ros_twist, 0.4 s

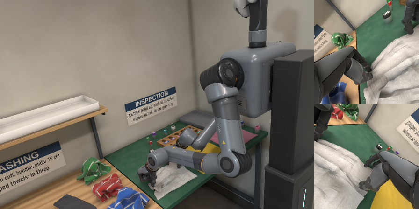R 406 214 19, 0 0 -100, 97 23 1, 33, tips 17 12 124, 27 80 125, 6 44 75, -13 40 66. L 372 398 16, 0 -1 -100, -98 -22 0, 1, tips 17 -26 123, 23 -43 122, 6 -45 63, -14 -43 56. Base. Camera -469 825 770, 79 -51 -34, -57 -81 -13

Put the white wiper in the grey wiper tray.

right_twist: {linear: {x: -0.001, y: -0.001, z: -0.010}, angular: {x: 0.00, y: 0.00, z: 0.00}}
right_gripper: {position: 0.033}
right_thumb: {thumb_x: 0.000, thumb_y: 0.000, thumb_z: 0.000}
right_index: {index_x: 0.000, index_y: 0.000, index_z: 0.000}
right_middle: {middle_x: 0.000, middle_y: 0.000, middle_z: 0.000}
right_ring: {ring_x: 0.000, ring_y: 0.000, ring_z: 0.000}
left_twist: {linear: {x: 0.000, y: 0.000, z: 0.000}, angular: {x: 0.00, y: 0.00, z: 0.00}}
left_gripper: {position: 0.000}
left_thumb: {thumb_x: 0.000, thumb_y: 0.000, thumb_z: 0.000}
left_index: {index_x: 0.000, index_y: 0.000, index_z: 0.000}
left_middle: {middle_x: 0.000, middle_y: 0.000, middle_z: 0.000}
left_ring: {ring_x: 0.000, ring_y: 0.000, ring_z: 0.000}
cmd_vel: {linear: {x: 0.000, y: 0.000}, angular: {z: 0.000}}
